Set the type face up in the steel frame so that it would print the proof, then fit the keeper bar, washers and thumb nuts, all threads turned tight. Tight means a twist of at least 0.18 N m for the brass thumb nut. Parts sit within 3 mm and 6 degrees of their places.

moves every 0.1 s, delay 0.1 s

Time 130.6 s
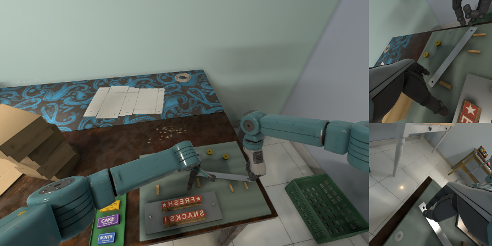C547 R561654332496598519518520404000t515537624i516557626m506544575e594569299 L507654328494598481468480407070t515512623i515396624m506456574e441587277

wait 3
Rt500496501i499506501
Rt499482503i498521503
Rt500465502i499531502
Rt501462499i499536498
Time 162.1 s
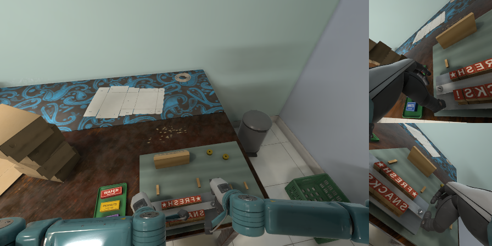C547 R524651304500600500482500598014t517527606i517568608m506544574e601593270 L468651293500600500558500419092t517508624i521396625m504408626e411596260

Lt498506498i503497499m503481500
Lt499503499m502490499
hold
hold
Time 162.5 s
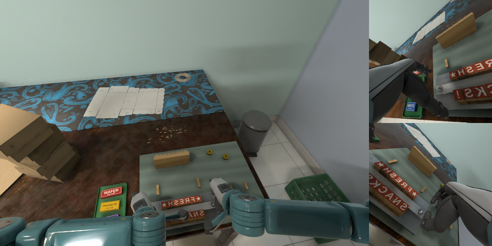C547 R524651304500600500482500598014t517527606i517568608m506544574e601593270 L468651293500600500558500419096t515512623i524397625m506394625e411596260

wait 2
Rt501497505i500505507m499500506
Rt501486514i501517515m499503523
Rt502473517i502530516m499525543
Rt499469512i506530509m500557543
Rt499474504i505517503m501559527
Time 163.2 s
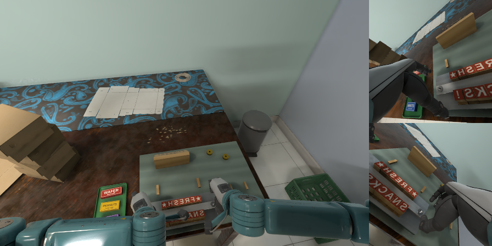C547 R524651304500600500482500598051t519508623i518592625m505555609e601593270 L468651293500600500558500419096t515512623i524397625m506394625e411596260

Rt497486499i505507499m502535507
Ri502503499m501515499
hold
hold
